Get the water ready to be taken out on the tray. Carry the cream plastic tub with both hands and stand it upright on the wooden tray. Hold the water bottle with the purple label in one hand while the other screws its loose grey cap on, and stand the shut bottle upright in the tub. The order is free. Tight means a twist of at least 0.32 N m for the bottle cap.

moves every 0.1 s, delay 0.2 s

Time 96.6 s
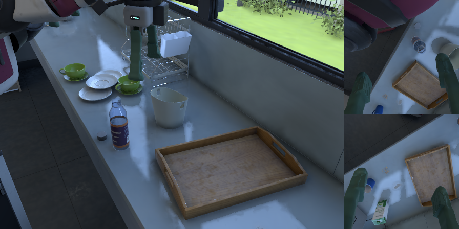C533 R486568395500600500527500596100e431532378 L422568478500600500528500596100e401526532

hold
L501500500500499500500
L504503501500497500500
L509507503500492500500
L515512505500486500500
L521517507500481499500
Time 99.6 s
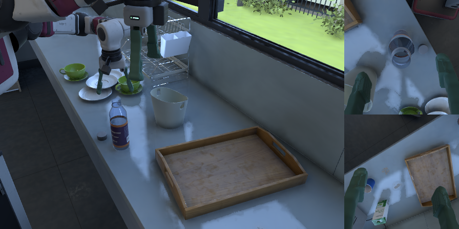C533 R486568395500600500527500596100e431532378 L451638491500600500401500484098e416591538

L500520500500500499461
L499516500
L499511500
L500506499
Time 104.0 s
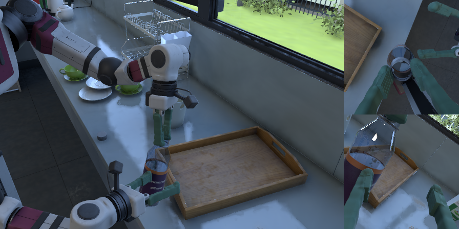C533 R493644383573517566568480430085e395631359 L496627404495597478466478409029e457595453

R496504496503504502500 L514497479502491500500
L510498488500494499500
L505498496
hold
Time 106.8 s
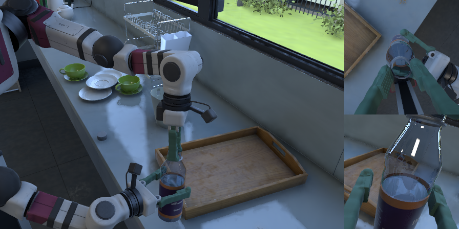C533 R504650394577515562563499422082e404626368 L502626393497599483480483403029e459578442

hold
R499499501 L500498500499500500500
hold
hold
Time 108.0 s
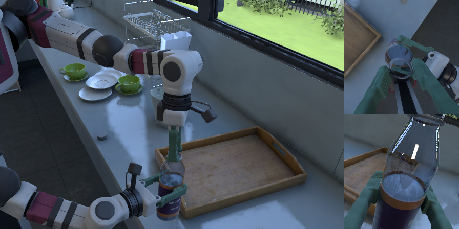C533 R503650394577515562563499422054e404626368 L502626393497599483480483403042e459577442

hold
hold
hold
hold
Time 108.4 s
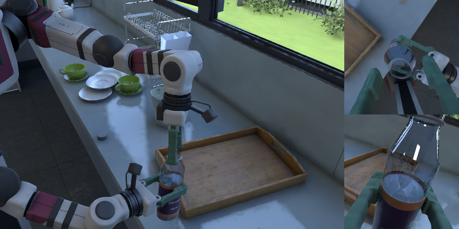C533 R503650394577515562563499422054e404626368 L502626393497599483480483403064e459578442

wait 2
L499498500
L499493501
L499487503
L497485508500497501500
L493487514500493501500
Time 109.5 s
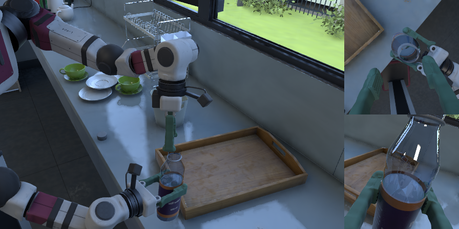C533 R503650394577515562563499422054e404626368 L498621400498598479494479402064e459586448

R499498500499500499500 L471524538490476504500
R500498499498500498500 L470524539494476506500
R501498497497500497500 L471524539498476507500
R501499496497500497500 L472525539500477507500
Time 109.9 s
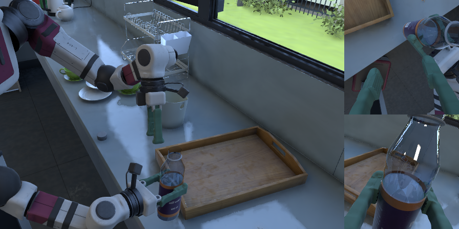C533 R504650394577515562563497422054e404626368 L488631417504593464530465411064e450611468

R501499496497500497500 L472525539502478508500
R502498497497499497500 L471525540504478508500
R502498497496499497500 L471524541505479508500
R502498497496500497500 L471524541507480508500
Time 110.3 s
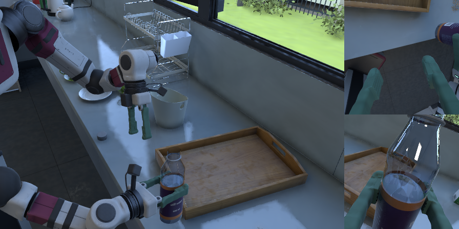C533 R504650393578514562563491423054e405626368 L476642434507594467562470428064e437622485

R501499498497500498500 L471525541508481508500
R500499499 L471525541509482508500
R500499499499500499500 L471524541510482507500
L471524541510483507500
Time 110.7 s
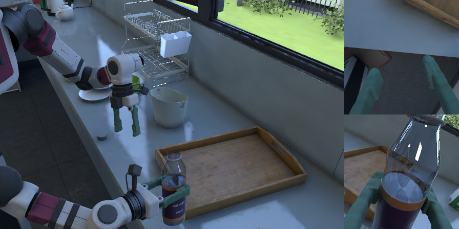C533 R505650392578514562563485424054e406625367 L464653453505597478584484448064e424626499

L471524541509484506500
L471524540507485504500
L471523540505486502500
L471523540503487501500
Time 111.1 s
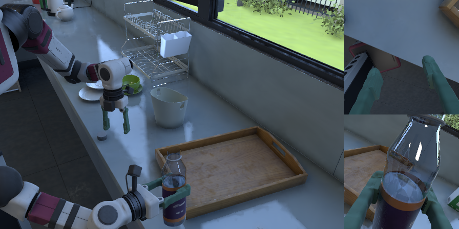C533 R505650391578514562563484424054e406624367 L450665473500600494596499472064e406625515

L472523540502487500500
L472524539502487500500
L472523539502489500500
L473522537502490500500
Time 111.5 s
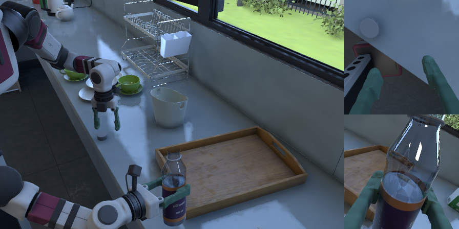C533 R505650392578514562563484424054e406624367 L438676491500600497600500493064e390615528

L478518530502491500500
L484513522502494500500
L492506512501497500500
hold
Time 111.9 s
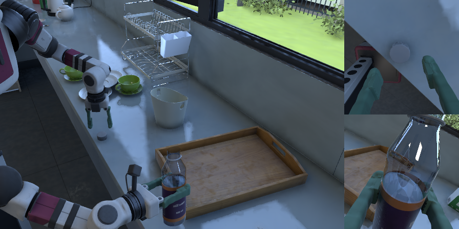C533 R505650392578514561563484424054e406624367 L429683504500600499600500505064e382609533

L499500500
hold
hold
hold
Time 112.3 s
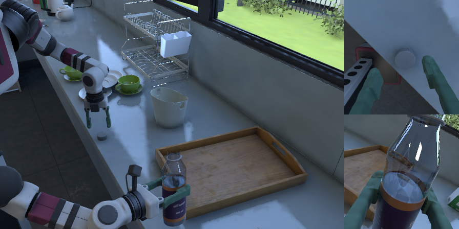C533 R505650391578514561563484424054e406624367 L428684505500600500600500506064e380607534

hold
hold
hold
L500504500500500499494
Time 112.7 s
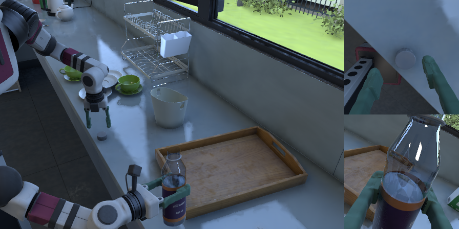C533 R505650391578514561563484424054e406624367 L428684505500600500600500506064e380607534

L500509499
L501513499
L502516499
L502518499
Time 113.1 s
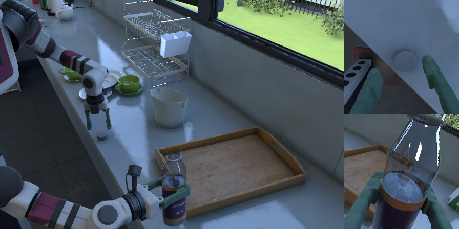C533 R505650391578514561563484424054e406624367 L428688505500600500600500506061e379610532

L502518499
L501514499
L501510499
L500505500
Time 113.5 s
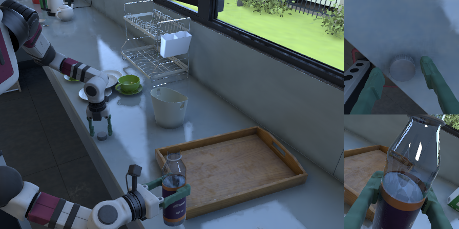C533 R505650391578514561563484424054e406624367 L429695505500600500600500506058e379615528

hold
hold
L499500500500500500460
L499500500500500500460
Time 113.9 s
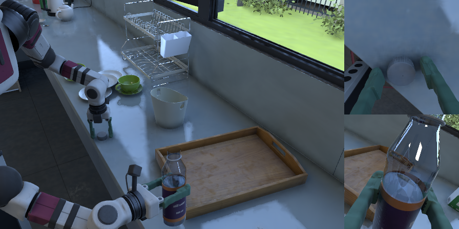C533 R505650391578514561563484424054e406624367 L429697505500600500600500506058e379617526

L499500500500500500460
hold
hold
L500499500500500500460
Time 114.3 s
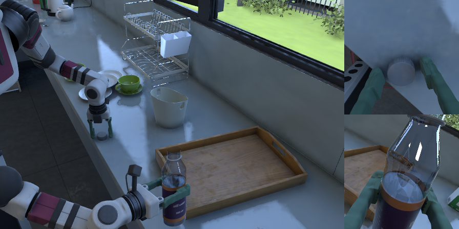C533 R505650391578514561563484424054e406624367 L429697505500600500600500506052e379617526

L500499500500500500460
L500500500500500500490
L499500500500500500490
L499500500500500500490
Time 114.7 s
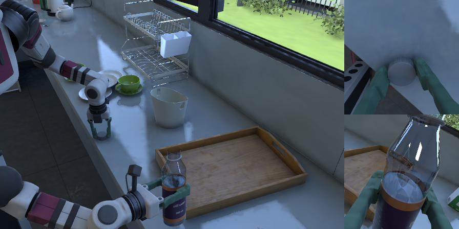C533 R505650391578514561563484424054e406624367 L430697505500600500600500506039e379617526

L500494499
L501485498
L503475496
L505466493
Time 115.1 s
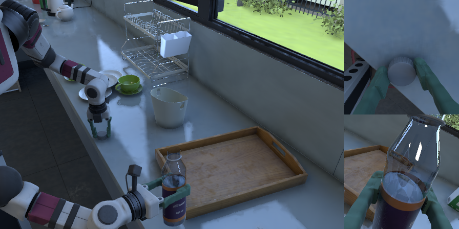C533 R505650391578514561563484424054e406624367 L430694504500600500600500506038e379615527

L508462487498499500500
L513464480497498501500
L518467473496498501500
L523469467494497501500
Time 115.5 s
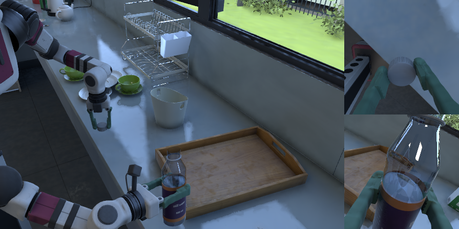C533 R505650391578514561563484424054e406624367 L432680500500600499600500507038e383610532

L525470464493496502500
L525471462493496502500
L525471462493497502500
L525471463494496502500
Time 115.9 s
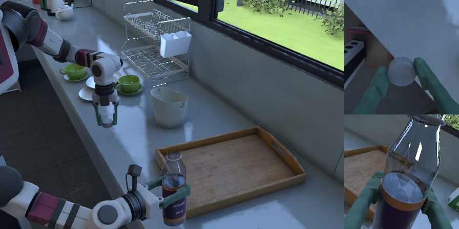C533 R505650391578514561563484424054e406624367 L444665483498599489599503513038e400614528

L525471463494496501500
L525472462493496501500
L525472462492496501500
L525471463492496501500
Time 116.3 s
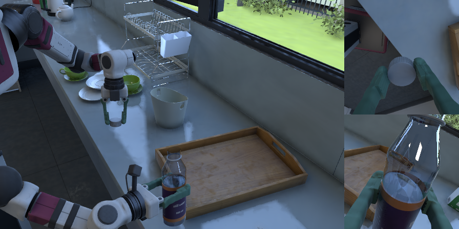C533 R505650391578514561563484424054e406624367 L454654468497598480598507517038e413619520

L525470463492496500500
L525471463491496500500
L525471463490496500500
L525470462490495500500
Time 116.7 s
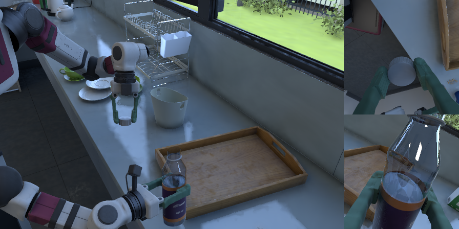C533 R505650391578514561563484424054e406624367 L466639449496594467597512523038e432619503

L524470462491495500500
L524471463493496501500
L525471463494497502500
L525471463495497502500
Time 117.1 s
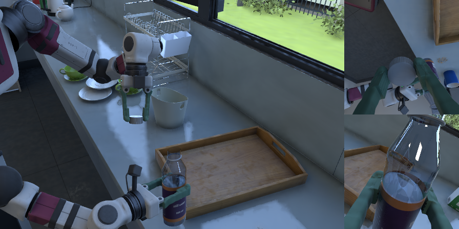C533 R505650391578514561563484424054e406624367 L477626432497589455595517527038e444614489

L524471464496496502500
L524472465498496501500
L522477468501494501500
L520484472504492502500
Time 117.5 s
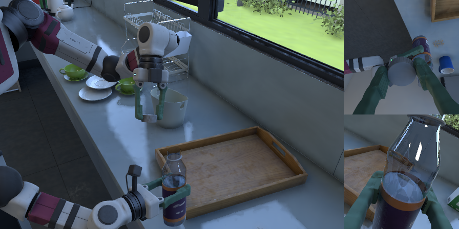C533 R505650391578514561563484424054e406624367 L487615418495587450593522530038e453607478

L517490476507490502500
L516495480511489502500
L514498482514488503500
L513499483514488503500
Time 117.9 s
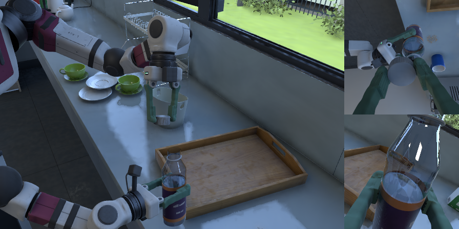C533 R505650391578514561563484424054e406624367 L496609404498591459586522545038e460592460

L511499486513490502500
L508499489510492501500
L505499494506495500500
hold
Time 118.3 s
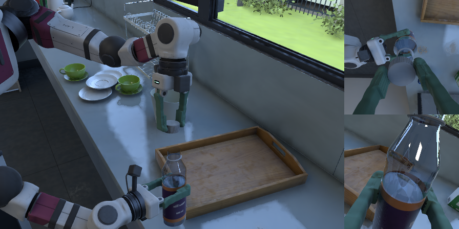C533 R505650391578514561563485424054e406624367 L501608397498597477577516561038e461578448

L500500502501499500500
L500500502
hold
hold
